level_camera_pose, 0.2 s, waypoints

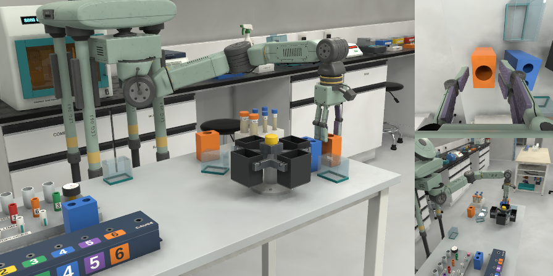R 349 403 1332, 0 100 0, -84 0 -54, 54. Base. Camera 1302, -1 29 96, 100 4 0
R587601583500600500416500446054 B500500500

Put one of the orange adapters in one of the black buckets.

R587601583500600500416500446027
